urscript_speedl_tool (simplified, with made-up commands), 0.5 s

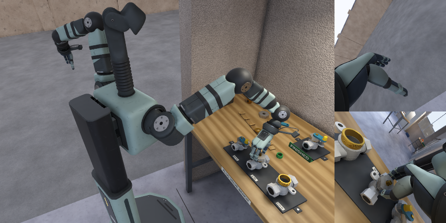R 351 729 655, 0 100 0, -85 0 -53, 36, tips 12 14 105, 19 63 106, 5 62 105, -9 36 47. L -599 491 1214, -2 100 2, 41 3 -91, 81, tips 13 10 103, 18 -89 104, 3 -89 105, -11 -90 102. Base. Camera 810, -4 58 81, 100 7 0

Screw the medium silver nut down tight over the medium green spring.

right: speedl(in_tool([-0.001, 0.000, 0.000, 0.00, 0.00, 0.04]), a=5)
right: rq_move(131)
right: set_thumb([-0.004, -0.081, 0.029])
right: set_index([0.003, 0.046, 0.013])
right: set_middle([0.000, 0.040, 0.015])
right: set_ring([0.000, 0.000, 0.000])
left: speedl(in_tool([-0.001, 0.000, 0.000, 0.00, 0.00, 0.00]), a=5)
left: rq_move(0)
left: set_thumb([0.000, 0.000, 0.000])
left: set_index([0.000, 0.000, 0.000])
left: set_middle([0.000, 0.000, 0.000])
left: set_ring([0.000, 0.000, 0.000])
set_base([0.000, 0.000, 0.000])
